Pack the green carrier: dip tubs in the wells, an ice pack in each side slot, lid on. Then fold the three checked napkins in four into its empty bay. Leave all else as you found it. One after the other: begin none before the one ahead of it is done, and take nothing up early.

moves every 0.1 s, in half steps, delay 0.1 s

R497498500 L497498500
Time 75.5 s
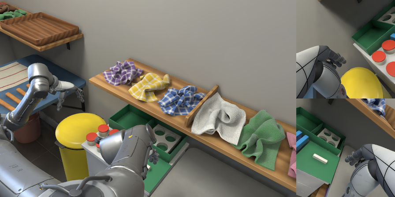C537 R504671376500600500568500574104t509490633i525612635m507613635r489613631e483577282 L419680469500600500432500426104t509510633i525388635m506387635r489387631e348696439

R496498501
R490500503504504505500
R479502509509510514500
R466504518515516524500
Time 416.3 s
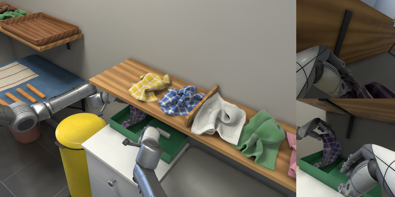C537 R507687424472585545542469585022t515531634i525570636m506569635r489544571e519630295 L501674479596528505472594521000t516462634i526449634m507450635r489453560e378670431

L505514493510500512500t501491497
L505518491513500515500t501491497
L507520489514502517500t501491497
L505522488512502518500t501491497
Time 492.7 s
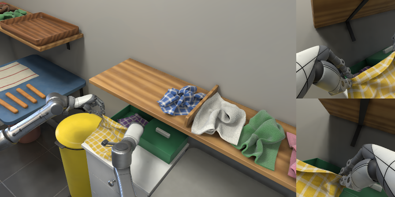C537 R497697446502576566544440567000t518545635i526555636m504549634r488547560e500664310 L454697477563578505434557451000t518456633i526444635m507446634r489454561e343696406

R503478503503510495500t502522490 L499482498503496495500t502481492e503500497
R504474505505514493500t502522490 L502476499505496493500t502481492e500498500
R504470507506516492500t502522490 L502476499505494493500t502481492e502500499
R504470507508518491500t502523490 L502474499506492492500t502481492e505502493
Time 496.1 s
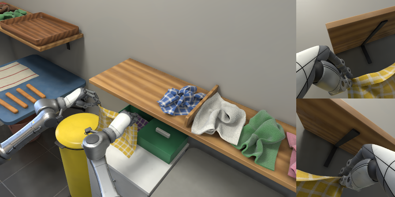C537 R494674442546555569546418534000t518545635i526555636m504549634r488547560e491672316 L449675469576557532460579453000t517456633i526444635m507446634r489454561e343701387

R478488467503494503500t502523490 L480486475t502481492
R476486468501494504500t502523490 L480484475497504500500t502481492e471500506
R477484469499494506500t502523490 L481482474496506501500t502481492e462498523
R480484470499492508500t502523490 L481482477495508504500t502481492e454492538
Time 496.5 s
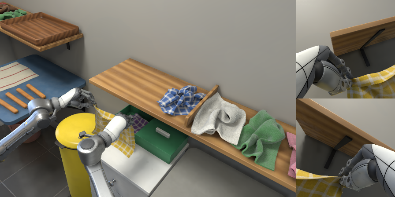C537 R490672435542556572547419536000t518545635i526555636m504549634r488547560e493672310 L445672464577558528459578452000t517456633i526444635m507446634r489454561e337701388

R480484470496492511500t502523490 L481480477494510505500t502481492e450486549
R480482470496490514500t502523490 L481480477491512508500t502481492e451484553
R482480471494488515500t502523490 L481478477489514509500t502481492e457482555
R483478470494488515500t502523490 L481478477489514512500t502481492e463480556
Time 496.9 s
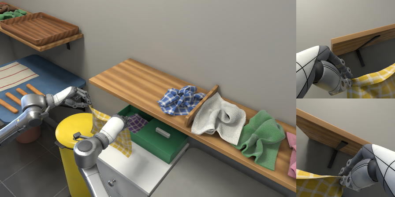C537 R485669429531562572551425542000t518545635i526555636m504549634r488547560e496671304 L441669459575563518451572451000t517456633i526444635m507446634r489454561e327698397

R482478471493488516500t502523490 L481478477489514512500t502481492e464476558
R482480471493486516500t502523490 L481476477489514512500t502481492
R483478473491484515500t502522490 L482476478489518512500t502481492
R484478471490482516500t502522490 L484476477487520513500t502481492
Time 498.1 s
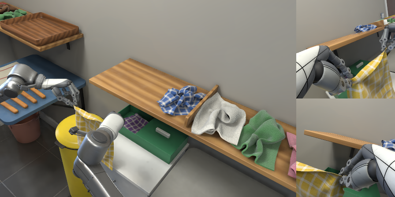C537 R474659413484581556551459575000t518546634i526555636m504549635r488547560e513646291 L431659445550584479417540461000t518456633i526444635m507445634r489454561e310673434

R493496488493496504500t502522491 L494496489498504510500t502481492
R496496493496498501500t502522491 Lt502481492
R496498495t502522491 L497498497t502481492
R497498497498500501500t502522491 L499498498498500501500t502481492
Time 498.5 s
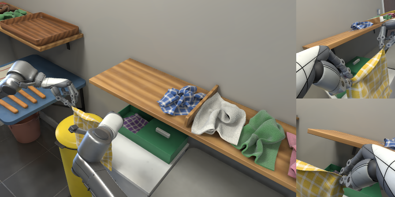C537 R473659412482583552550462578000t518546634i526555636m504549635r488547560e514643291 L430659444546586477415535462000t518456633i526444635m507445634r489454561e310671437

Rt502522491 Lt502481492
Rt502522491 Lt502481492
Rt502522491 Lt502481492
Rt502522491 Lt502481492
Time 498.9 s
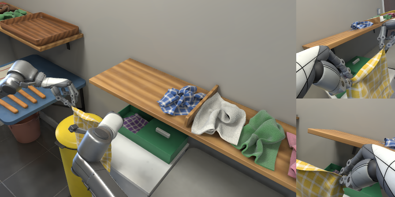C537 R473659412481583552551463578000t518546634i526555636m504549635r488547560e514643291 L430658444545586476414535462000t518456633i526444635m507445634r489454561e311671437

Rt502522491 Lt502481492
Rt502522491 Lt502481492
Rt502522491 Lt502481492
Rt502522491 Lt502481492
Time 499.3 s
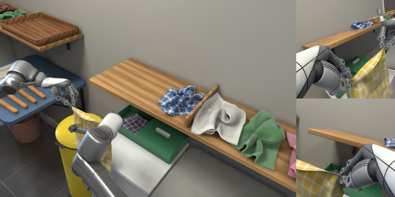C537 R473659412481583552551463578000t518546634i526555636m504549635r488547560e514643291 L430658444545586476414535462000t518456633i526444635m507445634r489454561e311671437

Rt502522491 Lt502481492
Rt502522491 Lt502481492
Rt502522491 Lt502481492
Rt502522491 Lt502481492
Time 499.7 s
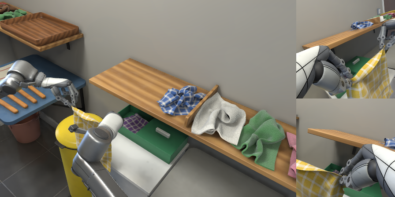C537 R473659412481583552551463578000t518546634i526555636m504549635r488547560e514643291 L430658444545586476414535462000t518456633i526444635m507445634r489454561e311671437

Rt502522491 Lt502481492
Rt502522491 Lt502481492
R500498500t502522491 Lt502481492
Rt502522491 L499500498502500499500t502481492
R501500502t502522491 L501500502t502481492
R504500505500500497500t502522491 L503500503502498499500t502481492
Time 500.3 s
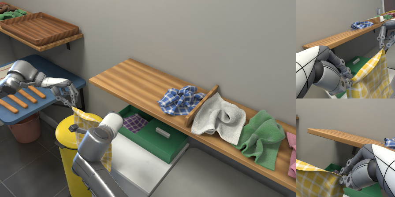C537 R473659412481583552551463578000t518546634i526555636m504549635r488547560e514643291 L430659444546586477415535462000t518456633i526444635m507445634r489454561e310671437

R505502509t502522491 L504502507502496496500t502481492
R507502512503502497500t502522491 L506506511503494495500t502481492
R509504514505504496500t502522491e496510508 L507508512504494492500t502481492
R511506514506506495500t502522491e492516509 L510508512505492488500t502481492
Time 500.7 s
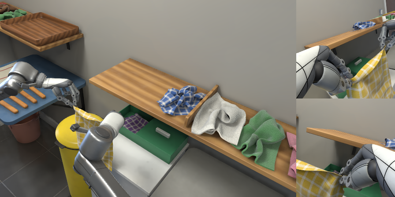C537 R474660414483583553551461577000t518546634i526555636m504549635r488547560e514645293 L432660446549585480417538460000t518456633i526444635m507445634r489454561e311674434

R513510515509508492500t502522491e485532507 L510510515507490486500t502481492
R511514517515510490500t502522491e478546505 L511514517507488484500t502481492
R511516517518510488500t502522491e471554503 L511516517509488482500t502481492
R511518517517508489500t502522491e470554501 L511518517509488482500t502481492
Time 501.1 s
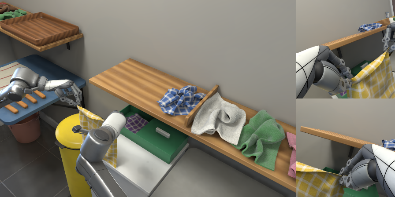C537 R477662418492579560553452570000t518546634i526555636m504549634r488547560e510653294 L434662450559580487424549456000t518456633i526444635m507445634r489454561e313681426

R511518517515508490500t502522491e470548501 L511518517510490484500t502481492
R511520517514508491500t502522491e471544503 L513518515509490485500t502481492
R511520517512508493500t502522490e473540504 L513520515508490488500t502481492
R511520517511506494500t502522490e478530508 L513520515505492491500t502481492
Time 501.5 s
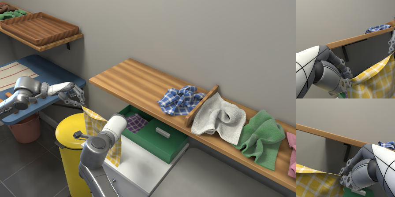C537 R480666423501573568552442562000t518545635i526555636m504549634r488547560e504662295 L438666454568573497434559454000t518456633i526444635m507446634r489454561e316688416

R511518517506504495500t502522490e484520508 L513520515503494495500t502481492
R511518517502502496500t502522490 L511520517503496497500t502481492
R513520515500502497500t502523491 L511518517503496497500t502481492
R511520517502502499500t502523491 L511518517502496499500t502481492
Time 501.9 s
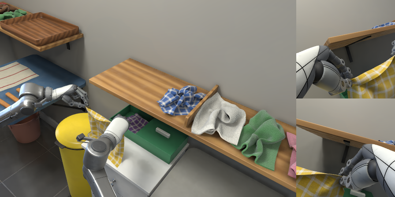C537 R483670427505571571552438559000t518545634i526555636m504549634r488547560e501665296 L440671459571571501438563453000t518456633i526444635m507446634r489454561e318690413

R511518517502502499500t502523491 L513520515t502481492
R511518517500502497500t502522490 L513520515503498500500t502481492
R513518515t502522490 L511520517503496500500t502481492
R511518517t502522490 L511518517t502481492
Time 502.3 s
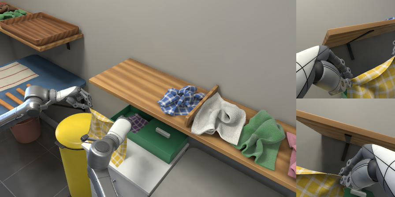C537 R486675431507570571552437558000t518545634i526555636m504549634r488547560e499668299 L443675462571571503439564453000t518456633i526444635m507446634r489454561e321691413

R513520515499500498500t502523490 L513518515503496500500t502481492
R513520515t502523491e499500514 L511520514t502481492
R510520515499502498500t502523491e498500517 L511520514501498502500t502481492
R510520515499502498500t502523491e497502515 L511520514500498503500t502481492
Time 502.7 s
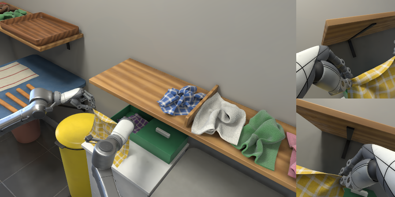C537 R489679434508571570552437558000t518545635i526555636m504549634r488547560e498668301 L446680466570571506439564452000t518456633i526444635m507446634r489454561e324692413

R510520515497500500500t502522490e497502515 L510520515500498503500t502481492
R511520514496500498500t502522490e497502515 L510520515500498503500t502481492
R511520514496500498500t502522490 L511522514501498504500t502481492
R510522515497500500500t502522490 L511522514501498504500t502481492
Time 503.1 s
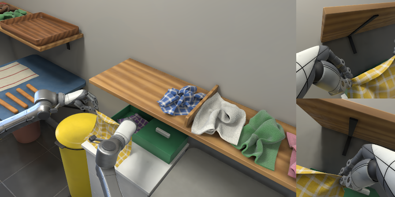C537 R492684438509572568551438559000t518545634i526555636m504549634r488547560e497669304 L449685470569573506439562451000t518456633i526444635m507446634r489454561e327692414

R510522515497500500500t502523491 L511520514501498504500t502481492
R510522515497500500500t502523491 L510520512t502481492
R509520514496500498500t502523491 L510520512500496503500t502481492
R509520514496502498500t502522490 L510522512501496504500t502481492
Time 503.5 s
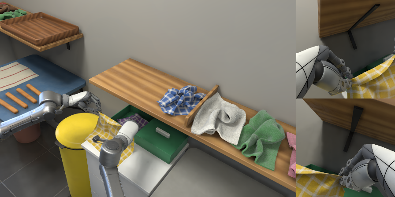C537 R494690441509574567551439561000t518545635i526555636m504549634r488547560e496670307 L451690473566574507438561451000t518456633i526444635m507446634r489454561e330692414

R510522512496502498500t502522490 L510522512501496504500t502481492
R509520511496502498500t502522490 L509520511503496503500t502481492
R505518509496502498500t502522490 L508518509503494503500t502481492
R504514507496502498500t502522491 L505514506503494503500t502481492
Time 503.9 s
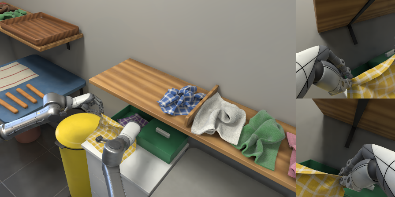C537 R496694444511576564551441562000t518545634i526555636m504549634r488547560e494671310 L453695476564576510437559449000t518456633i526444635m507446634r489454561e334693413

R504510505t502522491e503492513 L503510503501496504500t502481492
R501504502499500498500t502522491e503492510 L501504502t502481492
R500500500499500498500t502522491e501496507 L502502499501498502500t502481492
Rt502522491e499500506 Lt502481492
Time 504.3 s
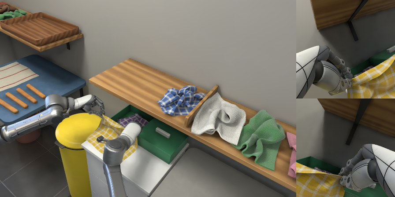C537 R497697445512577563551441563000t518545634i526555636m504549634r488547560e495670312 L454697477562577512437558448000t518456633i526444635m507446634r489454561e336693412

Rt502522491 Lt502481492
Rt502522491 Lt502481492
Rt502522491 Lt502481492
R499500498t502522491 L498500501t502481492
R499504498t502522491 L500502500t502481492
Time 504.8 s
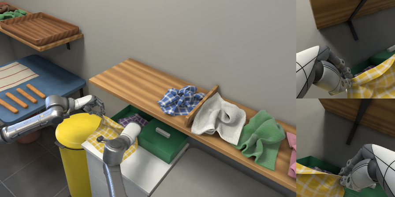C537 R497697446512577562551441563000t518545634i526555636m504549634r488547560e495670312 L454697477562578513438558448000t518456633i526444635m507446634r489454561e336693411

R497508497500502497500t502522491 L499506498t502481492
R496514493503502495500t502522491 L497512497503498500500t502481492
R495518491505502493500t502522491 L497520497t502481492
R492522491508504494500t502522491 L497522497503498503500t502481492
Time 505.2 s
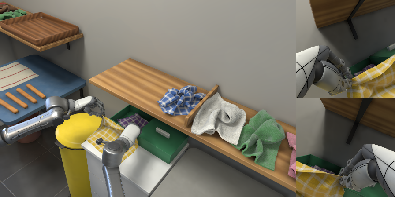C537 R497700445515576563550439561000t518545634i526555636m504549634r488547560e492673311 L454700477562577514438559448000t518456633i526444635m507446634r489454561e336694410

R490524488508504494500t502522491 L496522495503498503500t502481492
R487524485505502493500t502522491 L495522491t502481492
R486520483505502493500t502522491 L491520486503498500500t502481492
R486520480505502493500t502522491 L489518483503498503500t502481492
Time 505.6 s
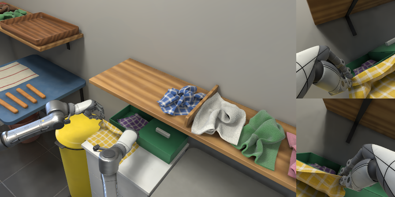C537 R494706442521572567548433557000t518545634i526555636m504549634r488547560e486679308 L453706475560578517438559448000t518456633i526444635m507446634r489454561e336696406

R485518479503502495500t502523491 L488516482503498503500t502481492
R484516480505502496500t502523491 L489516480t502481492
R484516480505502496500t502522490e487512487 L486516480503498500500t502481492
R484516480503502495500t502522490e490508488 L486516480t502481492
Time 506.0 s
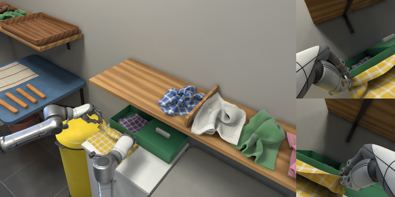C537 R491709438523569568547431555000t518545635i526555636m504549634r488547560e482682304 L450709472559579518437559449000t518456633i526444635m507446634r489454561e335698401

R485514479503502495500t502522490 L486512480501498502500t502481492
R484514477505502496500t502523491 L486512480t502481492
R484512477503502495500t502523491 L486512480501498502500t502481492
R482512478503500495500t502523491 L486512480503498503500t502481492
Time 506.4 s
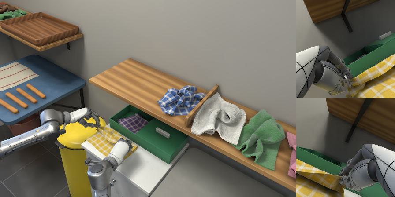C537 R488712434527567569545428552000t518545635i526555636m504549634r488547560e480685301 L448712468558579520437558448000t518456633i526444635m507446634r489454561e333699395

R482512478505500493500t502522490 L485512479t502481492
R484512477506502495500t502522490 L485510479503500500500t502481492
R484510477505502496500t502522490 L485510479503500500500t502481492
R484508480503502495500t502523491 L488508482501498502500t502481492
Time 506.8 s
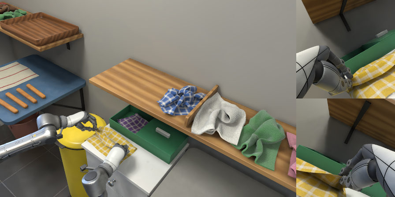C537 R485715429531563571542424549000t518545634i526555636m504549634r488547560e477687297 L444715464557580522437559449000t518456633i526444635m507446634r489454561e331700390

R485508481t502523491 L489506483501498502500t502481492
R489506483503500497500t502523491 L490504485t502481492
R493502488503500497500t502522490 L493502488501500502500t502481492
R494502492t502522490 L495502494t502481492
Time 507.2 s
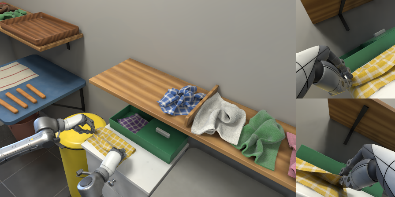C537 R483716426532561572541422547000t518545635i526555636m504549634r488547560e476688295 L443716461556580523437558449000t518456633i526444635m507446634r489454561e329701386

Rt502522490 L496500495t502481492
Rt502523491 Lt502481492
R499498498t502523491 L499498498t502481492
Rt502523491 Lt502481492
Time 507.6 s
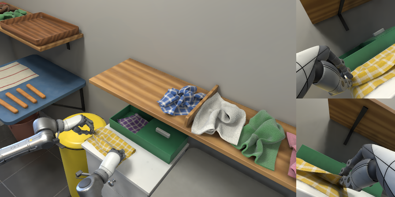C537 R482716426532561572541422547000t518545635i526555636m504549634r488547560e476688295 L442716461555580523437558449000t518456633i526444635m507446634r489454561e329701385

Rt502523490 Lt502481492
R497498497t502522490 Lt502481492
R496498495500500497500t502522490 L496500495t502481492
R494500492499502496500t502523490 L494502492503500500500t502481492
R491502489501502494500t502523491 L491502489505500503500t502481492
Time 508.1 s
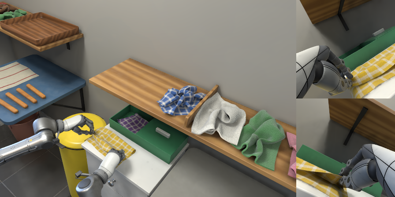C537 R482717425534561572540421548000t518545634i526555636m504549634r488547560e475688294 L442717460555580524436558450000t518456633i526444635m507446634r489454561e329701384

R489504486501500494500t502523491 L490504488505500503500t502481492
R491506486499500493500t502523491 L491506489504500505500t502481492
R491506489499500493500t502523490 L492508491504500507500t502481492
R492504494501500494500t502522490 L495506494501500507500t502481492
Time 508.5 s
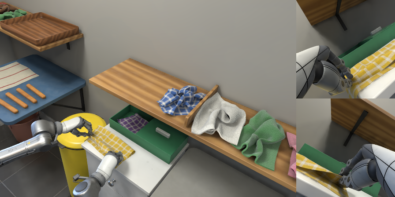C537 R480718422537559572536420548000t518545635i526555636m504549634r488547560e474689293 L440718458552581526434557451000t518456633i526444635m507446634r489454561e328701382

R496502495499500496500t502522490 L496504495499500506500t502481492
R497500497t502523490 Lt502481492
Rt502523491 Lt502481492
Rt502523491 Lt502481492
Rt502523491 Lt502481492
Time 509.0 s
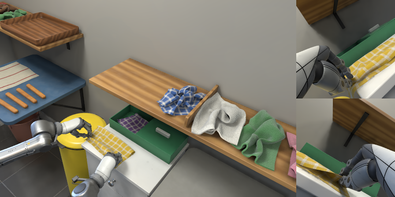C537 R480718422538559571535419548000t518545635i526555636m504549634r488547560e474689292 L440719458550583526433556451000t518456633i526444635m507446634r489454561e328701382

Rt502522490 Lt502481492
Rt502520491i497488495m502493496 Lt501483494i497509497m499505497
R499496498t500508496i499498499m502502499r501498504 Lt499497498i499497499m500495500r500501504
R499494498t498492499i500512501m501516501r501497507 L500496500t497514500i500485500m500481501r500503507
R497494497t498486500i500513499m500519501r501496508 L500494500t496521501i500483501m500478502r500501507
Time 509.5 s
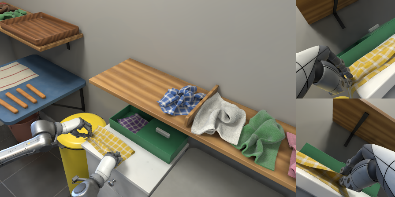C537 R480718422538559571535419548000t518545633i526558636m507554634r489545564e474689292 L440719458550583525433556451002t517457633i525439635m507439634r489456565e328701382

R496492495t497484501i500518500m500520501r500499507e507496499 L497492500t497520501i500482500m500482501r500501506
R494492492t498491500i500508499m500509500 L496490498m500492500r500500504
R491492489t500497500m500502500 L495488497
R489494483 L492486496i500499500
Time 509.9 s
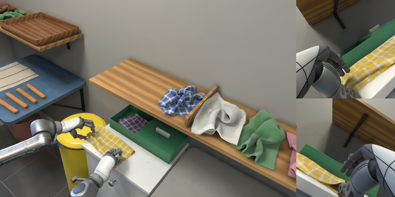C537 R479717421538559571535419548025t515530634i526572635m507572635r489544571e475689291 L439717458550583525433556451039t514477634i525421635m507421635r489456571e327701382

R488494479i500499500 L490486498502502499500e485496513
R487496477 L490490500502504499500e478494521
R487492475 L488494502503508497500e468492531
R492486471 L483492501505514496500e451484548
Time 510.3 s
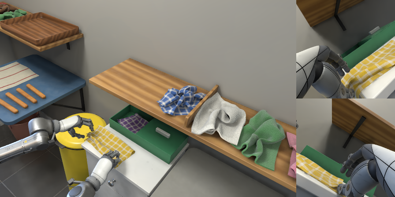C537 R476716416538559571535419548025t515530634i526571635m507571635r489544571e474689287 L437715458551582525432557454040t514478634i525421635m507421635r489456571e323700386

R497478471501498502500 L478488502505520496500e440476562
R504472473498496504500 L476486502505522496500e438468569
R514472479495496509500 L477490503505520496500e439464571
R524472488492494512500 L478492505506520495500e445460568
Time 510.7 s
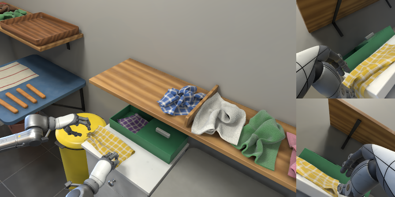C537 R477711411534562571537422550025t515530634i526571635m507571635r489544571e477687280 L433713458557580521428560466040t514478634i525421635m507421635r489456571e310694399

R529472494491490515500 L481494508506518492500
R530470496491488515500 L482498507510514490500
R530470496491490515500 L485500504511512486500
R530470496491490515500 L488500504513512484500
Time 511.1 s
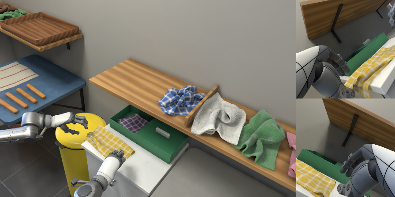C537 R483705410522569569541429558025t515530634i526571635m507571635r489544571e485680277 L430713460564574519429567478040t514478634i525421635m507421635r489456571e302688407

R529470497491490515500 L488500507514510486500
R530470502491490515500 L488502507513510487500
R529470504490490516500e556446508 L488502507511512486500
R530472509490490516500e558440514 L488502507513512484500
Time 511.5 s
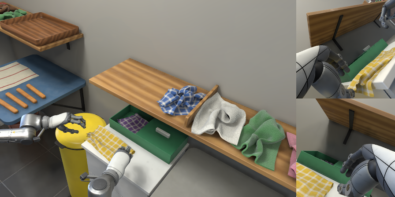C537 R489700410508576565544439566025t515530634i526571635m507571635r489544571e495671276 L428713462573565520436576491040t514478634i525421635m507421635r489456571e298684413

R533472515489490514500 L488504507514510486500
R532474520489490514500 L488504507513510487500
R532472523489490514500 L486502509513510487500
R530474524489490514500 L486502509511512486500
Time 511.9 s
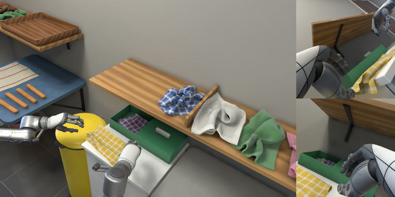C537 R495695414495581559545449574025t515530634i526571635m507571635r489544571e506658281 L426713464581555521444583503040t514478634i525421635m507421635r489456571e297680418

R532474526490490513500 L488504507511512486500
R532474526489490514500 L489504509513510487500
R530474524489492514500 L491502508513510487500
R529476523489492512500 L492500506510508490500
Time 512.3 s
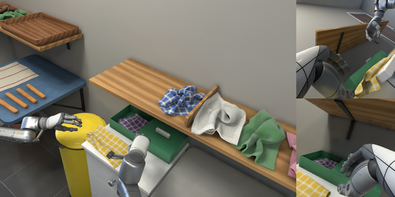C537 R501690419482584551544460580025t515530634i526571635m507571635r489544571e514644288 L424714466588544518453587515040t514478634i525421635m507421635r489456571e299678423

R525480521490492510500 L493502504506506492500
R520480518494494508500 L494500502505504493500
R514484511495496507500
R509490505
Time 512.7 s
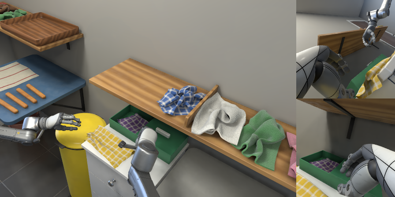C537 R505687423474585546543468584025t515530634i526571635m507571635r489544571e518633293 L423714466590539517458589519040t514478634i525421635m507421635r489456571e301678425

R504494502497498503500
hold
R499498498500500500500
hold
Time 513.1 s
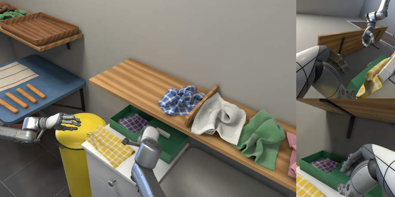C537 R506686424472585545542469585025t515530634i526571635m507571635r489544571e519631295 L423714466590540517458588519040t514478634i525421635m507421635r489456571e301678425

R499498498
L500498500500502500500t499504500i500496500m500496500
L502498499498506501500i500495500m500495500
L507498499497510503500t499504500
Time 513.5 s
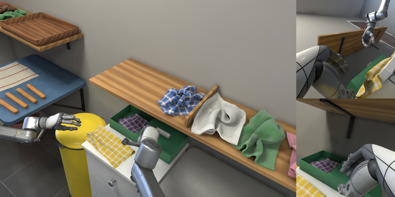C537 R506686424473585545542469585025t515530634i526571635m507571635r489544571e519631295 L423714466590540515458588520046t514480634i525418635m507418635r489456571e302677426

L512500498495518504500
L514500499495524504500
L516498500493526504500
L516498500493524504500
